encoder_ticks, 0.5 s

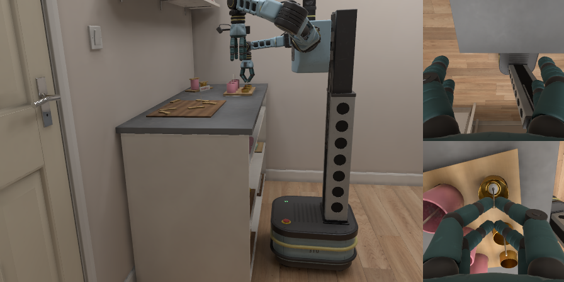R joints 70 85 -76 71 -89 84 -3, 408 -607 896, 0 0 -100, -98 20 0, 0, tips 18 -7 131, 19 9 132, -19 8 131, -19 -7 131. L joints 144 75 -117 124 -64 104 -41, 349 289 1095, 0 0 -100, 0 -100 0, 112, tips 19 66 131, 19 -66 131, -19 -66 131, -19 66 131. Torso joints 672. Base. Camera 151 1846 1171, 20 -94 -27, -98 -20 -4
2850,3018,1180,2860,1030,3002,2017,0,18,-7,131,19,9,132,-19,8,131,-19,-7,131,3691,2899,716,3458,1315,3230,1582,112,19,66,131,19,-66,131,-19,-66,131,-19,66,131,672,0,0,2048

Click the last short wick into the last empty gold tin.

2849,3018,1180,2861,1030,3002,2017,17,18,-16,131,19,17,131,-19,16,131,-19,-16,131,3691,2899,716,3458,1316,3230,1582,112,19,66,131,19,-66,131,-19,-66,131,-19,66,131,672,0,0,2048
